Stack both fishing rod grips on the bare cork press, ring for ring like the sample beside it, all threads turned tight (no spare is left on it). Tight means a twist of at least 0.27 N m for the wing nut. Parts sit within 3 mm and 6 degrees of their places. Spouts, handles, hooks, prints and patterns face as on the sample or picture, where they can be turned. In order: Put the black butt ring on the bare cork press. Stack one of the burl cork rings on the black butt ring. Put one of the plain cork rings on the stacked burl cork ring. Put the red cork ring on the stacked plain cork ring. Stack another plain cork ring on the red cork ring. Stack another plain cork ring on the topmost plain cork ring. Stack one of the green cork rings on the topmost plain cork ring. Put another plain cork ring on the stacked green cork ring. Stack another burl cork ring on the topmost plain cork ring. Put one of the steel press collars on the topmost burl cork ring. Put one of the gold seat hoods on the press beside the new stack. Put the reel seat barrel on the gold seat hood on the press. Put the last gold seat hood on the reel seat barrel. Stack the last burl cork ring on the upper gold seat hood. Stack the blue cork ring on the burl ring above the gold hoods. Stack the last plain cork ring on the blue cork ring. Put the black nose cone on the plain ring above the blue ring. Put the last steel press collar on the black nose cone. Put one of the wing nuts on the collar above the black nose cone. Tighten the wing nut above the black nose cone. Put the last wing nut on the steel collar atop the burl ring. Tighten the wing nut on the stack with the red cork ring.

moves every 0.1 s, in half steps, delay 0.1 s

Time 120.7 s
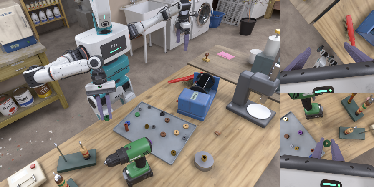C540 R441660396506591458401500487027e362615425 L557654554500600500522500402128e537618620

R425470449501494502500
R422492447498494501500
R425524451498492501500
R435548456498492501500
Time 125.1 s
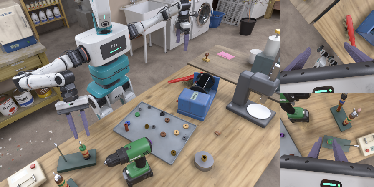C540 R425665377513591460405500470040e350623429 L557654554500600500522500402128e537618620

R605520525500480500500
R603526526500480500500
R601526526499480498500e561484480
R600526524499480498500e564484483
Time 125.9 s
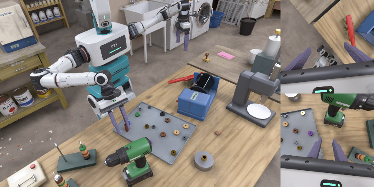C540 R468675389524591465417501445040e377617422 L557654554500600500522500402128e537618620

R600526524497480497500
R601526526497480497500
R601524526497480497500
R601524526497480497500
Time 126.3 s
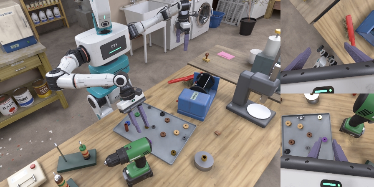C540 R493681395531590469427501432040e399619422 L557654554500600500522500402128e537618620

R601526526497480497500e579512516
R600526524496480495500e578512521
R600526524494482496500
R598528525494482496500
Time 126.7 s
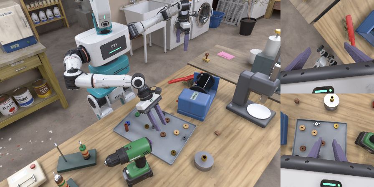C540 R515687402537588472438501421040e418623427 L557654554500600500522500402128e537618620

R590534524494482496500
R557544513
R522548503497496499500
R503532497
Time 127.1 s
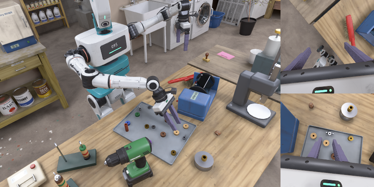C540 R531694406542587474446500416040e428628432 L557654554500600500522500402128e537618620

hold
hold
hold
hold
R500514500
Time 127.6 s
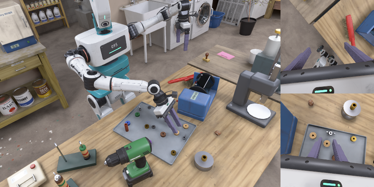C540 R531698406542587473447500415040e429630433 L557654554500600500522500402128e537618620

R500528500
R499534498502500499500
R499530498
R499516498
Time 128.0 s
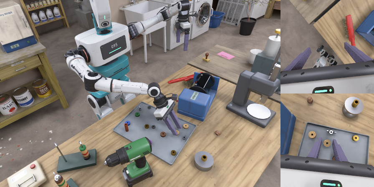C540 R531704406542587474447500415040e429634433 L557654554500600500522500402128e537618620

hold
R500500500
R500500500500500500483
hold
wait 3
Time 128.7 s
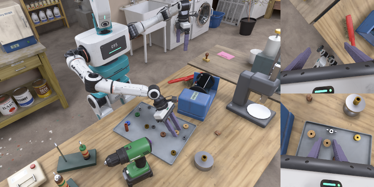C540 R531705406542587474447501415034e429634433 L557654554500600500522500402128e537618620

hold
hold
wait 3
R497474499
R491448497500502500500
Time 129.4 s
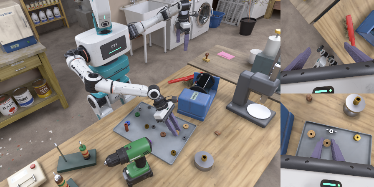C540 R531703406542587474447500415028e429633432 L557654554500600500522500402128e537618620

R463438489500508500500
R432446478501514502500
R412456470503516503500
R403466466503518503500
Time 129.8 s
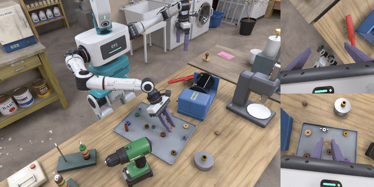C540 R518691401539587470439500421028e417625426 L557654554500600500522500402128e537618620

R401470467503518503500
R401472467503520503500
R401472467503520503500e422476487
R401472467501520504500
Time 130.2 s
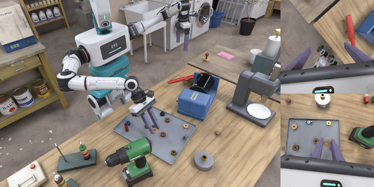C540 R496685393534588466428501430028e399620422 L557654554500600500522500402128e537618620

R401470467501520502500
R401470467501520502500
R401470467501518502500
R403470466501518502500
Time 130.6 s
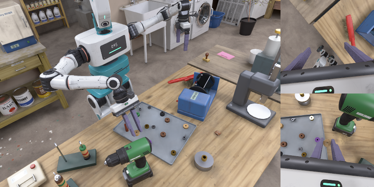C540 R477679387528588462420500440028e386619421 L557654554500600500522500402128e537618620

R403472466501520502500
R401472467501520502500
R401470467498520501500e432502516
R402470469498520501500e435502519
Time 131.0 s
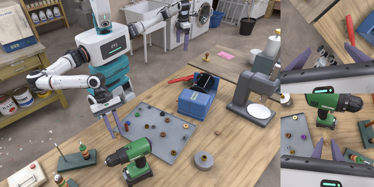C540 R453671378522588458411500454028e365619423 L557654554500600500522500402128e537618620

R404470468498520501500e438504522
R401474467498518501500
R401480467498520501500
R404488468497520499500
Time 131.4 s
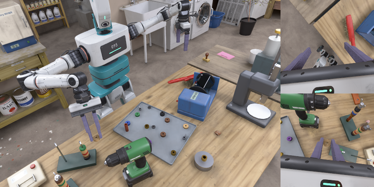C540 R431666370516587454405500468028e352622428 L557654554500600500522500402128e537618619

R417498472497516499500
R439506480498512501500
R469506489
hold
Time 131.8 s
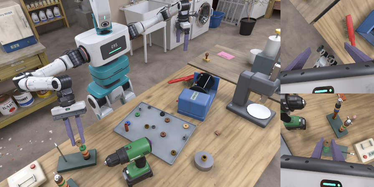C540 R417666366512587452403500476028e345626432 L557654554500600500522500402128e537618619

R500500500
hold
R501500502
R499502511
R497506522
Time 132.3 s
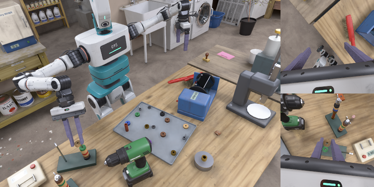C540 R417666366512587452403500476028e344626432 L557654554500600500522500402128e537618619

R494506527
R493506525
R497508516
R499510504
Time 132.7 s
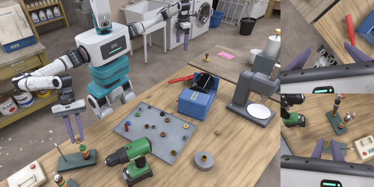C540 R416667371512587451403500476028e341628434 L557654554500600500522500402128e537618619

R500512500
R499512498
R500508500
hold
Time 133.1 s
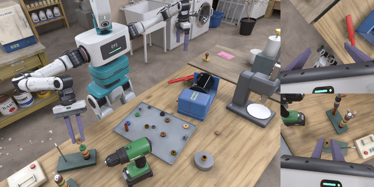C540 R416670371512587452403500476028e341628434 L557654554500600500522500402128e537618619

R500500500
hold
R500502500
R500520500
R500538500
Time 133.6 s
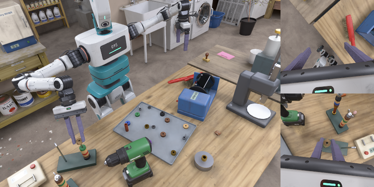C540 R416671372512587452403500476028e341629434 L557654554500600500522500402128e537618619

R500544500
R500540500500500500512
R500526500
hold
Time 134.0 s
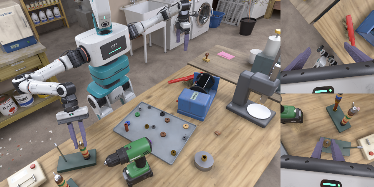C540 R416679371512587452403500476028e340630434 L557654554500600500522500402128e537618619

hold
R500502500
hold
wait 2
R498472507
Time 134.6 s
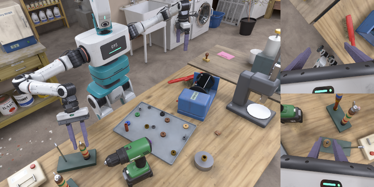C540 R416680372511587452403500477040e340630434 L557654554500600500522500402128e537618619

R501444515
R521432525500496500500
R547436529503490501500e532466481
R577466530505484503500
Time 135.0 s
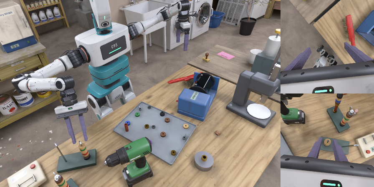C540 R418670375512587452403500475040e341629434 L557654554500600500522500402128e537618619

R597500527505480503500
R603524527505480503500
R604528529503480503500
R604530529503478501500
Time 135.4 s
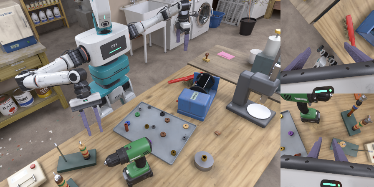C540 R437668381517589457407499462040e354621427 L557654554500600500522500402128e537618620

R603532527503478501500
R603532527503478501500
R603532527502478499500e577490485
R602530528502478499500
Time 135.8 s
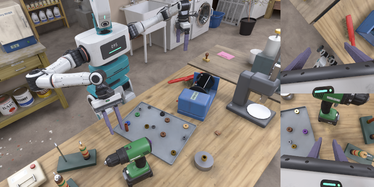C540 R460675388521590462415498448040e371618422 L557654554500600500522500402128e537618620

R602530528502480499500
R602532528502480499500
R602532528502478499500
R602530528501478497500
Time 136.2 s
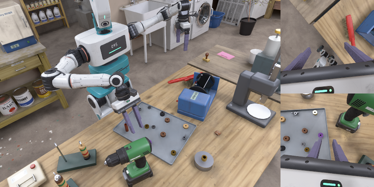C540 R485683396527591468425499433040e395619421 L557654554500600500522500402128e537618620

R602532528501478497500
R602534528499478498500
R592538525499480498500e578516521
R559548514499488498500e549518516
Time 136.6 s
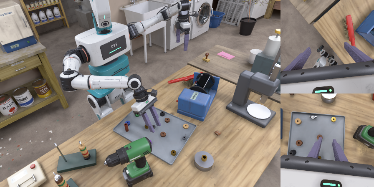C540 R508690402532591474438500422040e413623425 L557654554500600500522500402128e537618620

R525550505e516528505
R504534499e502520499
R499510498499500498500
hold
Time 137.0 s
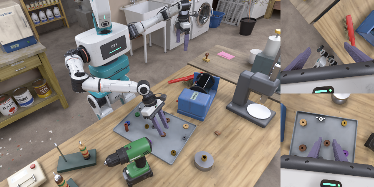C540 R513699404534591475440500420040e416627426 L557654554500600500522500402128e537618620

hold
R499514498
R499528498
R498534501
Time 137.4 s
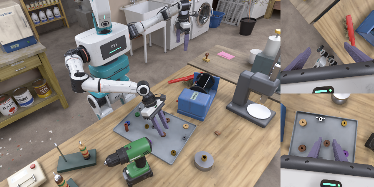C540 R513701404534591475440500420040e416628426 L557654554500600500522500402128e537618620

R498528501
R500516500
hold
R500500500
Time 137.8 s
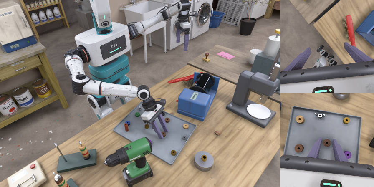C540 R513706404534591475440500420040e416630426 L557654554500600500522500402128e537618620

R500500500500500500483
hold
hold
hold
hold
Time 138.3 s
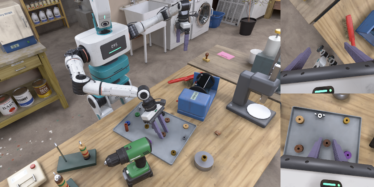C540 R513706404534591475440500420028e416630426 L557654554500600500522500402128e537618620

hold
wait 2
R498474501
R493450498
R468440491500506500500
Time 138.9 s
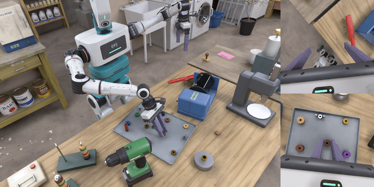C540 R513702404534590475440500420028e416629426 L557654554500600500522500402128e537618620

R436444485503512501500
R415452479503516503500
R408462477503520503500
R406466476503520501500e425474490
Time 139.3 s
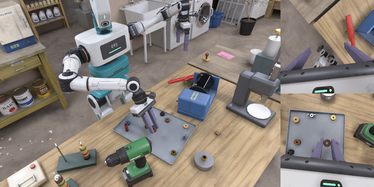C540 R498690400531591472433500426028e405623422 L557654554500600500522500402128e537618620

R404466476503520501500e425476495
R404468476501520504500
R406468476501520504500
R406466476501520502500
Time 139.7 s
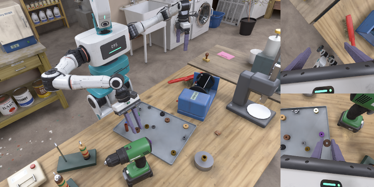C540 R475682393525592468421500438028e383618421 L557654554500600500522500402128e537618620

R404466476501520502500
R404468476501520502500
R407466478500518500500
R406466476500518500500
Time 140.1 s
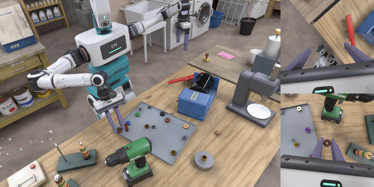C540 R457675389521592466414500449028e370618422 L557654554500600500522500402128e537618620

R406466476501520502500
R407468478499520503500
R406470476498520501500
R404478476498520501500
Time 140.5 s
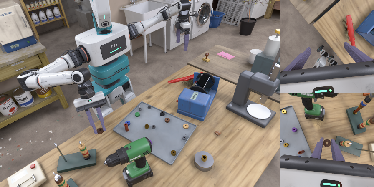C540 R433667382515591462407500464028e352622428 L557654554500600500522500402128e537618620

R404486476498520501500
R420496482498516501500
R443506487498512501500
R470506493
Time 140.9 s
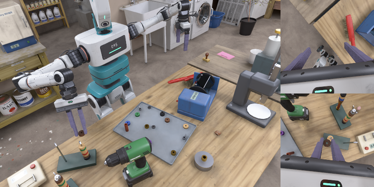C540 R417665378511591459403500475028e344626432 L557654554500600500522500402128e537618620

R491502497500502500500
hold
hold
R505504488
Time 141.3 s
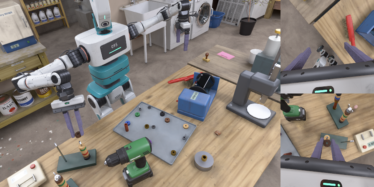C540 R414666378510591459403500477028e342627433 L557654554500600500522500402128e537618620

R507506475
R507506470
R507506475
R505508484
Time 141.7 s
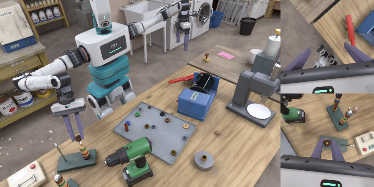C540 R416667372510591459403500477028e344626432 L557654554500600500522500402128e537618620

R503508495
R500510500
R498512501
R500508500
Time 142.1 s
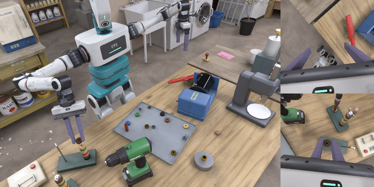C540 R416669371510591459403500477028e344627432 L557654554500600500522500402128e537618620

hold
R500500500
hold
R500502500
R500514500
R500528500
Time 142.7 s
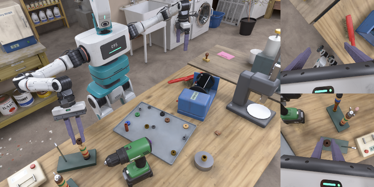C540 R416670371510591459403500477028e344627432 L557654554500600500522500402128e537618620

R500532500
R500528500500500500512
R500520500
hold
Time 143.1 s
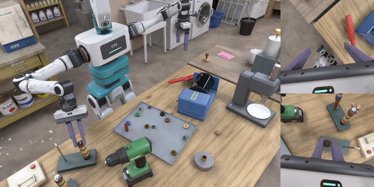C540 R416676371510591459403500477027e343628432 L557654554500600500522500402128e537618620

hold
hold
hold
R499476509
R502452518e501486502
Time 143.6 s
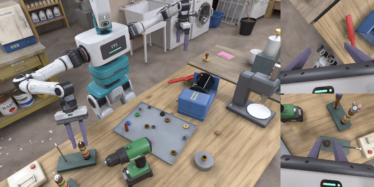C540 R416676371510591459403500477040e343628432 L557654554500600500522500402128e537618620

R524444530501494502500e513476494
R550452538503486501500
R572480542503482501500
R588506543503480501500
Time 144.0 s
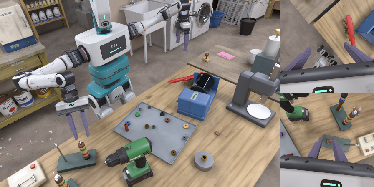C540 R423665379512591460405500470040e348623430 L557654554500600500522500402128e537618620

R592524544503478501500
R592530544502478499500
R589532543502478499500e551484481
R589532543502478499493
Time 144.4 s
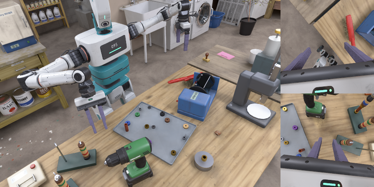C540 R443671389517592464411499455040e360619425 L557654554500600500522500402128e537618620

R589530543500478500500
R590532544499478498500
R589532543501478497500
R588532543501476497500e564498490
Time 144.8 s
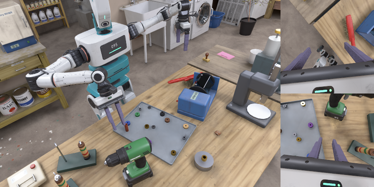C540 R463678399523592468419500441033e374618422 L557654554500600500522500402128e537618620

R589530543499476498500e567496493
R589530543499478498500e572500496
R588532545499478498500
R588532543497478497500
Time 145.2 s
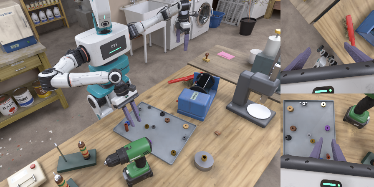C540 R483685408529592473431500428033e391618421 L557654554500600500522500402128e537618620

R585536542497480497500
R577542538499482496500
R548548524499488498500
R518548509499494498500
